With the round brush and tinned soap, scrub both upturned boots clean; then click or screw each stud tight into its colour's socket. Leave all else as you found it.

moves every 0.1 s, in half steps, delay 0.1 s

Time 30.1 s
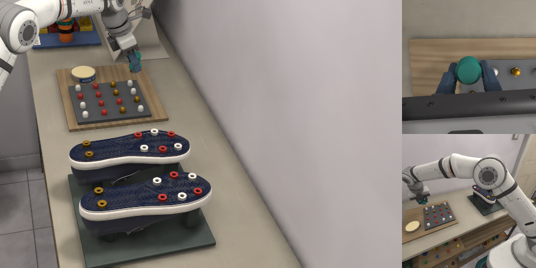C537 R472701598532594513540499408036e414629505

R500550573503498499500
R500550545
R502534519
R501520507
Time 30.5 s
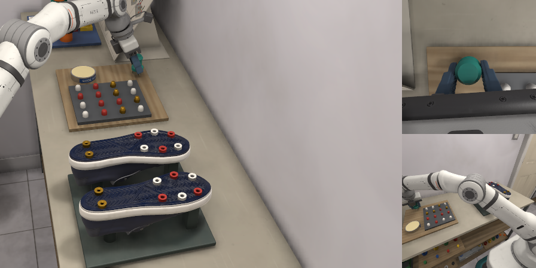C537 R472711611532594514541500409036e417646518

hold
hold
R500502500500500500513
hold
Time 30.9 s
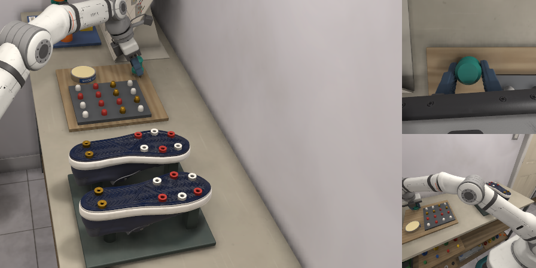C537 R473712612532593515541500409036e417647519

hold
hold
R498494499
R498480499
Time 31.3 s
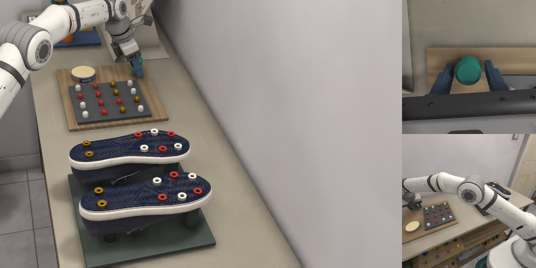C537 R473712612532593515541500409049e417647519

R499458497
R497432492
R492418480499500502500
R476440448496498507500
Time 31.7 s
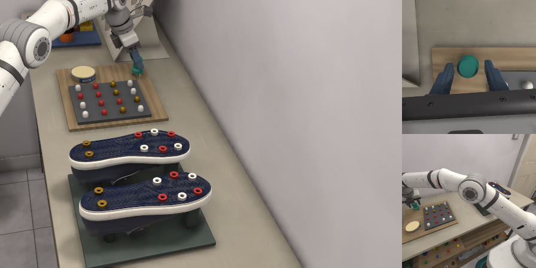C537 R472703611532593515541500409049e417645517

R462474419494496513500
R452500398493494514500
R450508397491494513500
R452514398490496515500
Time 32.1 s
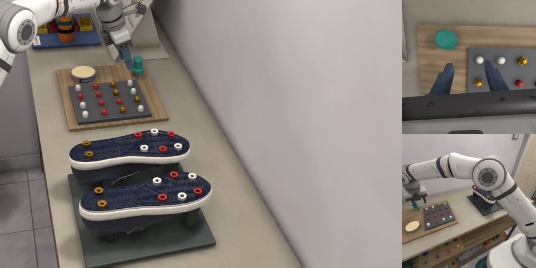C537 R464698595525596512544500410049e413629506

R452516398489496517500
R452516398492496516500
R452514398492496516500
R452514398490496515500
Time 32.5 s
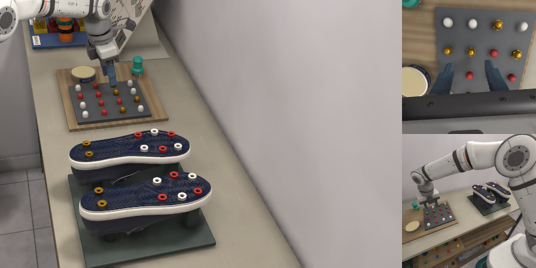C537 R454701574514599507546500411049e408617492

R454514399489496517500
R455514406490494515500
R460514418492496516500
R473516442
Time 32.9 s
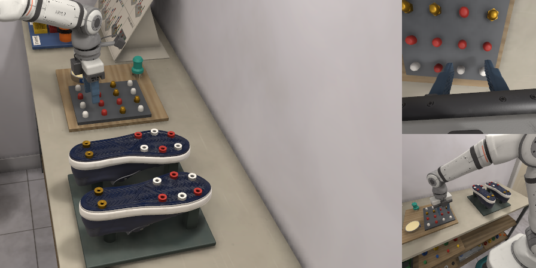C537 R445704555503600502549500413049e404609480

R485516466
R493512488
hold
hold
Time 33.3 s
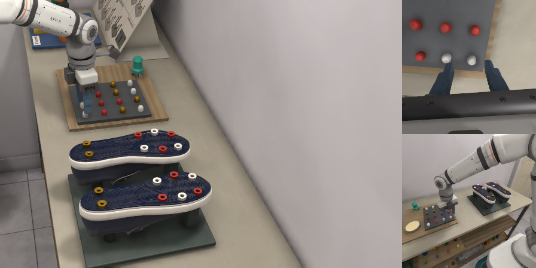C537 R442707548500600501549500413049e403606475

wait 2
R503514495500498500479
R506526492
R505530494
R501522498
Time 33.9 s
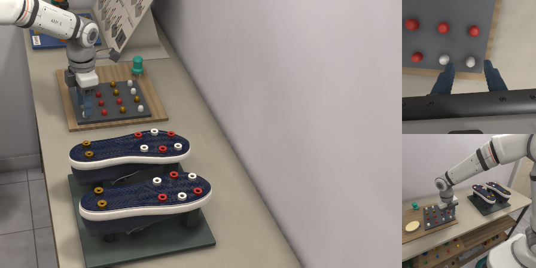C537 R443709548500600500550500414042e403607476

R500512500
hold
hold
hold
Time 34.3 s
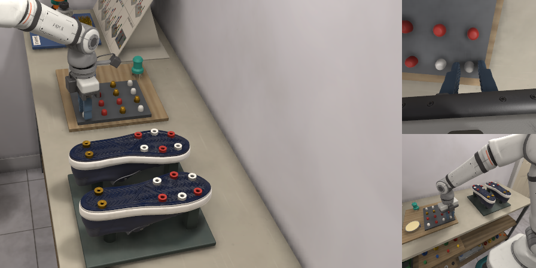C537 R443712547500600500550500414028e404607477

R500498500500500500472
hold
hold
hold
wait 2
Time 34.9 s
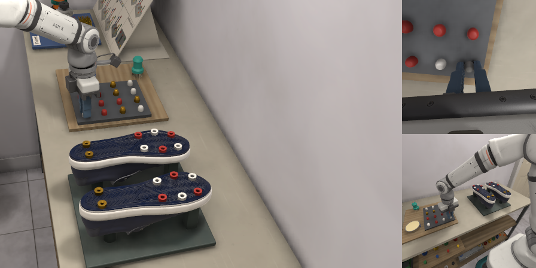C537 R443712547500600500550500414014e404607477

R498492499
R500476500
R507456490
R520440472
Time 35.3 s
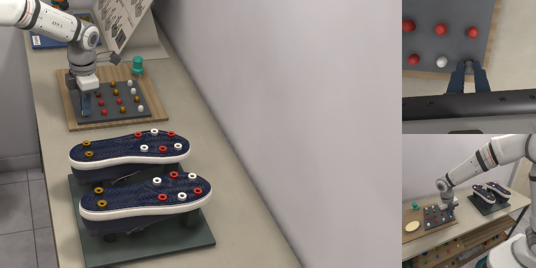C537 R443709547500600500550500414014e403607476

R535436448
R548440430
R555446420
R559448417
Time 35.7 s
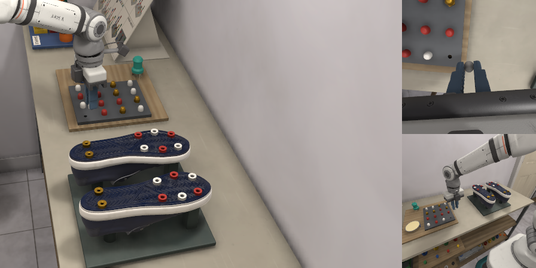C537 R450697536500600501550501414014e402603467

R558448419
R556448418
R557450416
R557450416
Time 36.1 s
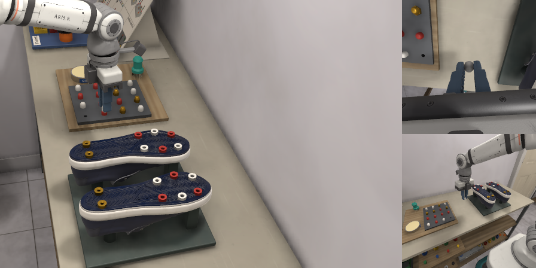C537 R462687520500600501550501414014e400601457

R559454417497502501500
R559458416
R563468413498500499500
R565476409
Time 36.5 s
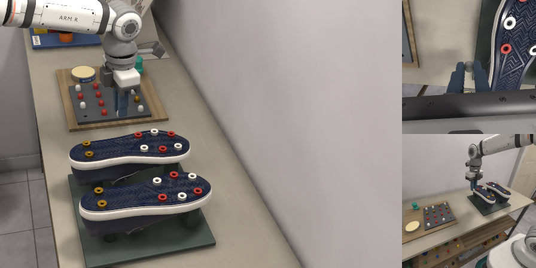C537 R474678503499600501550501413014e400600451

R561484412
R556490418
R545496435
R529506459
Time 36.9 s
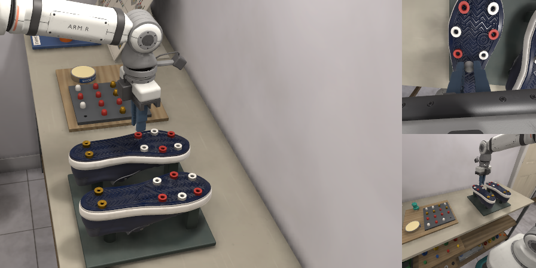C537 R486674486500600501550501413014e402600448

R515508478498500499500
hold
hold
hold
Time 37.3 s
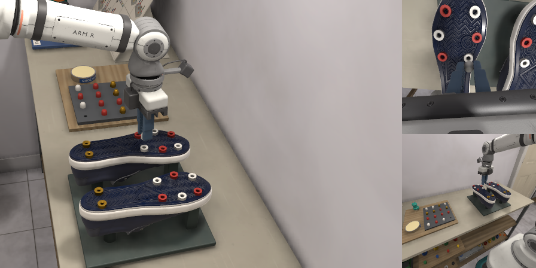C537 R489676481500600500550500413014e404600448

hold
hold
R500514500
R502526501
R502528501
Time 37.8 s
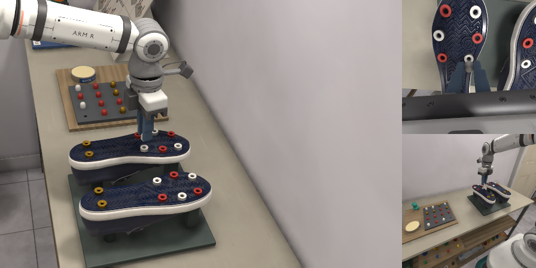C537 R488677481500600500550500413014e404600448

R500522500
R500516500
R500516500
R500518500
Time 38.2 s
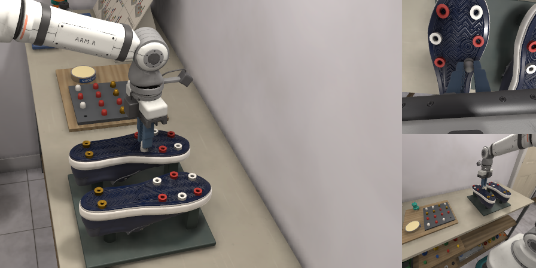C537 R489681482500600500550500413014e405601448

R500524500
R500524500
R500530500
R500532500
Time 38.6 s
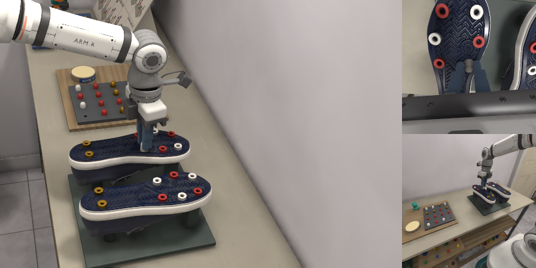C537 R489682482501600500550500413014e405601448

R500530500
R500516500
R500502500
R500500500
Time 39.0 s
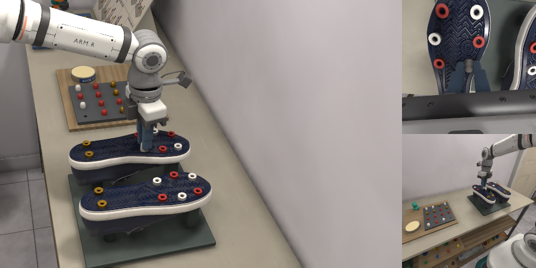C537 R489682482501600500550500413014e405601448

hold
hold
R500498500499500502514
hold
R500498500500500500500
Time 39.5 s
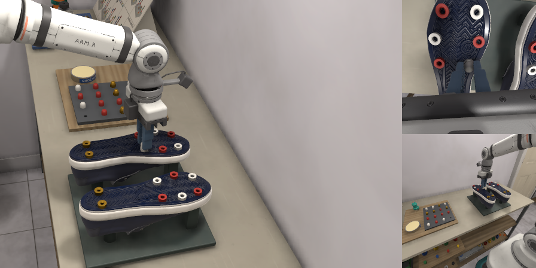C537 R489682482500600500550500413014e405601448

R500500500
hold
hold
R500488500
R500468500
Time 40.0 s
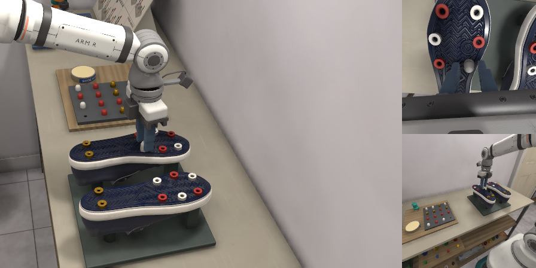C537 R489682482500600500550500413028e405601448

R488458519
R471464550
R453478582
R444494595
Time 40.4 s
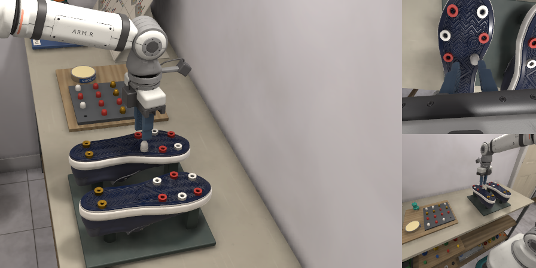C537 R486676486500600500550500413028e403600448

R442508601
R441520602
R442528601
R441534598
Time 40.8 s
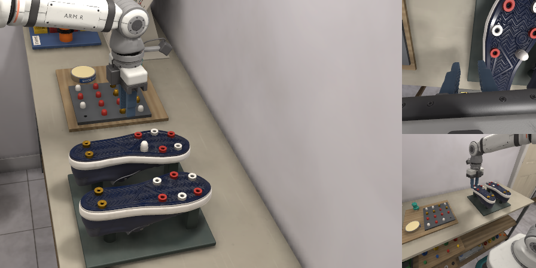C537 R475676506500600500550500413028e401600452

R442536599
R442538599
R443536597502498501500
R443538597
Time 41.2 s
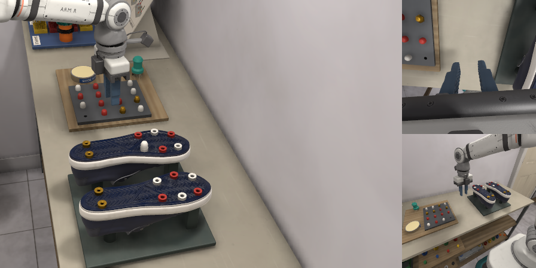C537 R463683526500600499550499413028e402602460

R443538597
R442538599
R443536597
R443536597
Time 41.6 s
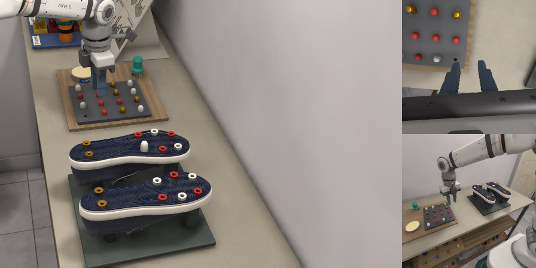C537 R452691545500600499551499414028e404605471

R443536597
R443536597
R445536593
R450536587
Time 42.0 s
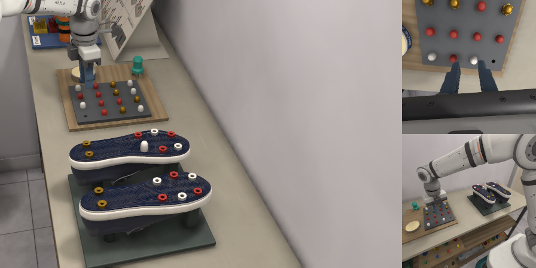C537 R440698565500600499551499414028e404611485

R460532567
R474526543
R488518519
R496508507
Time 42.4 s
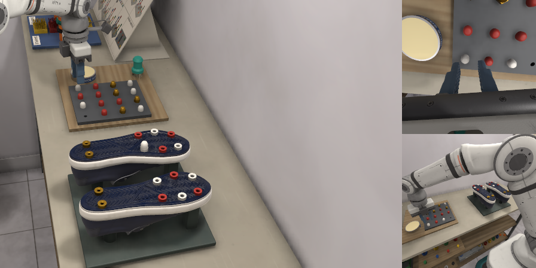C537 R432705579500600499551499414028e403618496

hold
hold
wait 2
R500516500
R500532500
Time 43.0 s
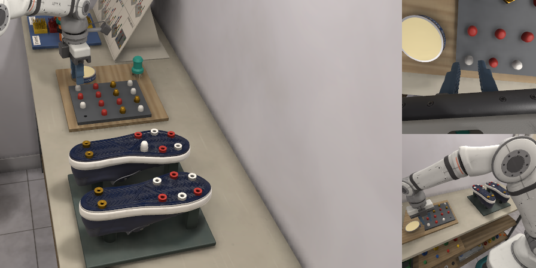C537 R432706580500600500551500414028e403618497

R500536500
R498524499
R498512499
hold
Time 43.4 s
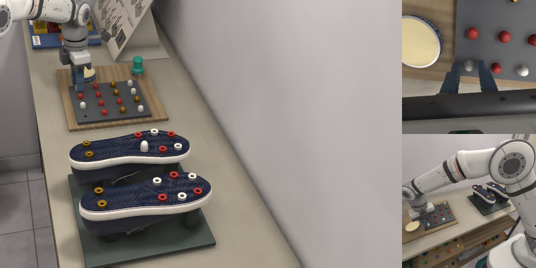C537 R431712580500600500551500414028e404620498

hold
hold
R500500500500498500472
hold
R500500500500500500500
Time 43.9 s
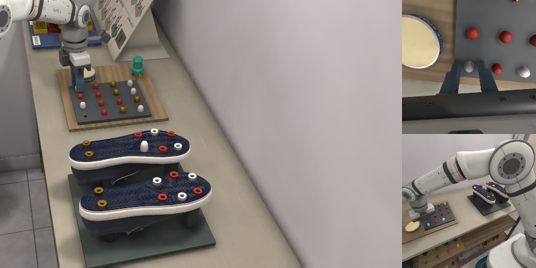C537 R431712580500600500551500414028e404620498

hold
hold
hold
R500490500
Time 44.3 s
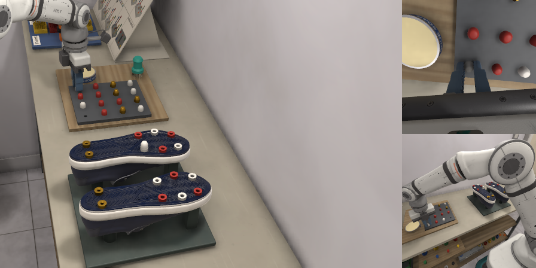C537 R431712580500600500551500414014e404620498

R500474500
R510454489
R525442468
R543440441
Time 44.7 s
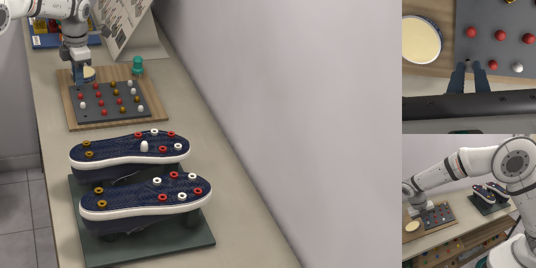C537 R433706579500600500551500414014e403618497

R554450422
R563458413
R565460409
R565458409
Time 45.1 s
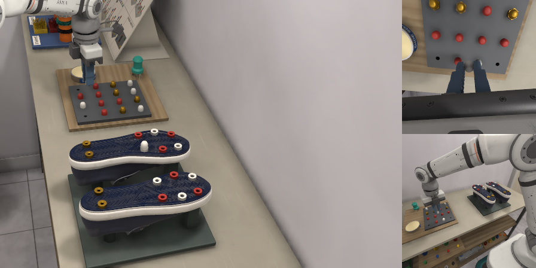C537 R444696563499600500551501414014e405611485

R564458411
R566460412
R565462409
R565460409
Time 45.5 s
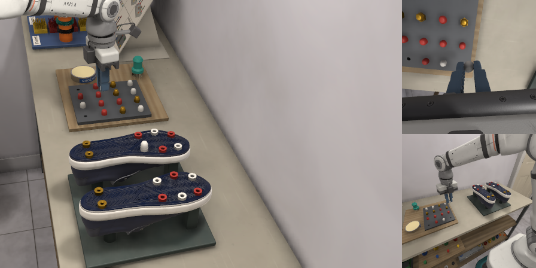C537 R457688545499600500551501414014e406606473

R565460409
R564460411
R564460411
R564460411
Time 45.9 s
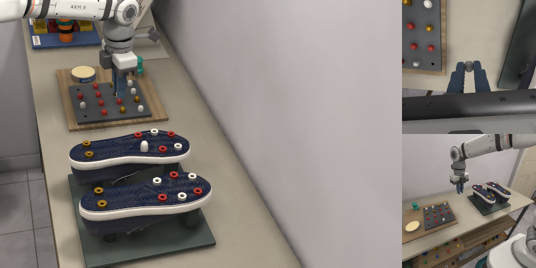C537 R470680527499600501551501414014e406603463

R567464410
R567470408
R568480407
R567490404498500499500
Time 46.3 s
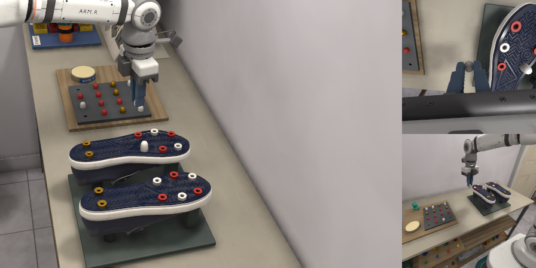C537 R483673508499600501551501414014e407602457

R569496405
R569498405
R569500405
R567502404
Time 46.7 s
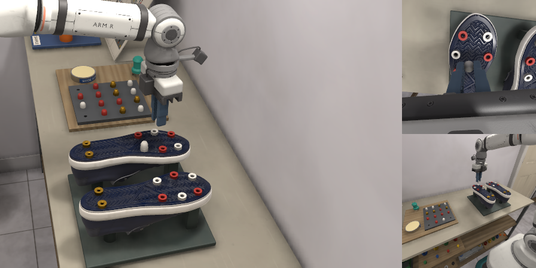C537 R497673489499600500551501414014e412603452

R567504404
R565508409
R561512416
R548516434
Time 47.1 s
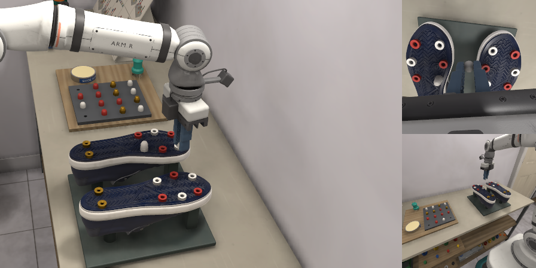C537 R510674470500600501551501414014e420605449

R531518460
R514516480
hold
hold
